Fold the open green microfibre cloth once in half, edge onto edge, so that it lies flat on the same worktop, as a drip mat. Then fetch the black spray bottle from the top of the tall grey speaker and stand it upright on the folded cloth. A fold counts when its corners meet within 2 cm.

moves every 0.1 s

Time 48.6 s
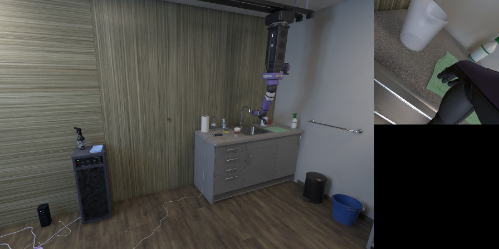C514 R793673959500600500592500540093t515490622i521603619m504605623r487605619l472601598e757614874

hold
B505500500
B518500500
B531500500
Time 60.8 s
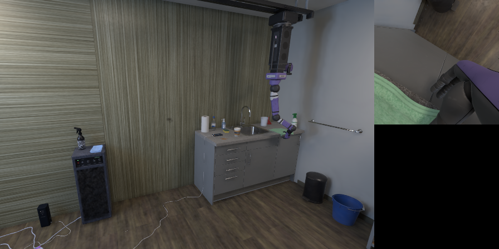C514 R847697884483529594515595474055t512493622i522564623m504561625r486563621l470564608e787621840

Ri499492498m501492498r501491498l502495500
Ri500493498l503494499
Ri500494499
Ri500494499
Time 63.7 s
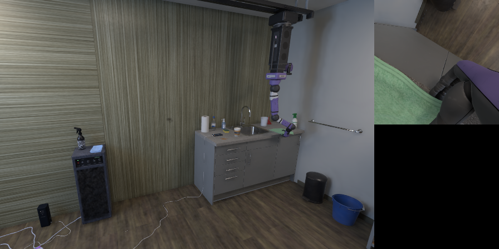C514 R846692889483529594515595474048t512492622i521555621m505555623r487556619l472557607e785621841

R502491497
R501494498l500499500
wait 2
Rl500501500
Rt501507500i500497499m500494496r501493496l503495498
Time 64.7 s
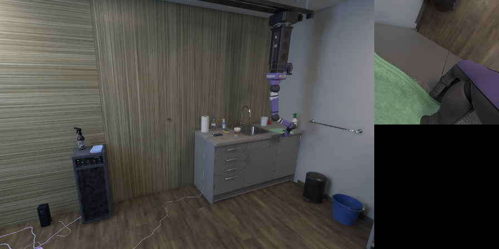C514 R846690889483529594515595474021t514514625i521551620m504547618r488548615l475551605e785621841

Rt505531495i499496498
Rt504521494i499495497
hold
Rt502511496i500495498
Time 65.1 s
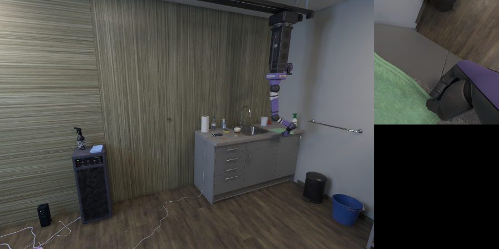C514 R846690889483529594515595474000t517537623i520550618m504546616r488548615l475551605e785621841

hold
hold
hold
R500497501497500497500
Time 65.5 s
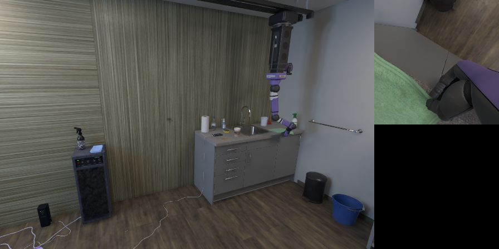C514 R846690889483529594515595473000t517536623i521550619m504546616r488548615l475551605e785621841

R499493503493500493500
R497490504489500490500
R497487505487500488500
R497485506486502488500
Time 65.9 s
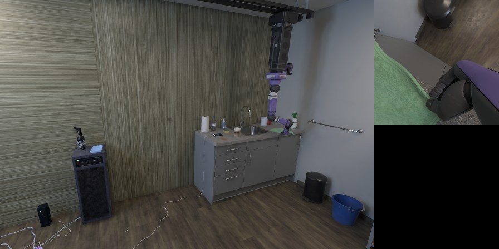C514 R846686890488546588529586459000t518537623i521550619m504546616r488548615l475551605e774622843

R496483507485504489500
R495482507486505492500
R495483508488505494500
R496485509491505495500
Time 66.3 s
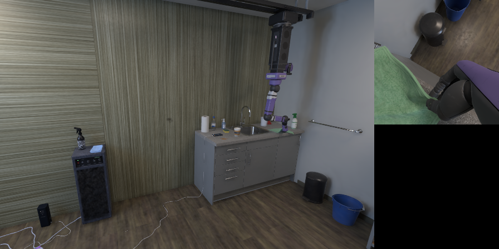C514 R844680893500562578534573442000t518537623i521550619m504546616r488548615l475551605e760620841

R494486510493504496500
R495487510495504497500
R495488511496503498500
R495489511497503498500
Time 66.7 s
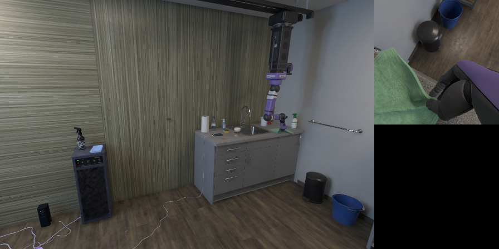C514 R842674898505568573535568435000t518537623i521550619m504546616r488548615l475551605e757619834

R495489511498503498500
R494491511499503499500
R494492513499503499500
R493494513500502499500
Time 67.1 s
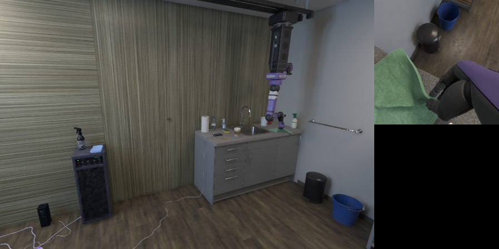C514 R839671903509569572534566433000t518537623i521550619m504546616r488548615l475551605e761620830

R493495514500502499500
R493497513500503500500
R493497515500503500500
R492499513500504501500
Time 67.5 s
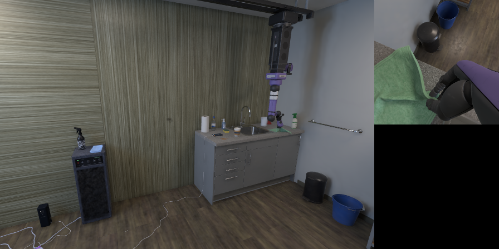C514 R836669909511568572532567433000t518537623i521550619m504546616r488548615l475551605e768621833

R493499513500505502500
R496500508
R499500503
hold
